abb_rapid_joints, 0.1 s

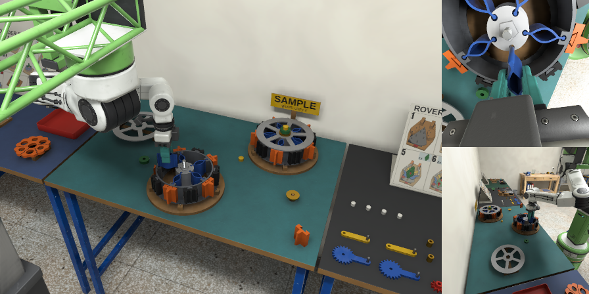R joints -74 76 110 126 -67 -83 15, 616 47 137, -1 0 -100, -95 -33 1, 22. Torso joints 538. Base. Camera -287 -543 984, 73 32 -60, 40 -92 0
MoveAbsJ [-74.0,75.9,109.9,126.3,-66.9,-83.3,14.8], vmax, fine, tool0;
g_MoveTo 22.1;
Set_torso [537.8];
Set_base [0.0,0.0,0.0];

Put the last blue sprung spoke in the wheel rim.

MoveAbsJ [-74.1,75.5,110.5,125.9,-66.3,-82.9,15.2], vmax, fine, tool0;
g_MoveTo 9.9;
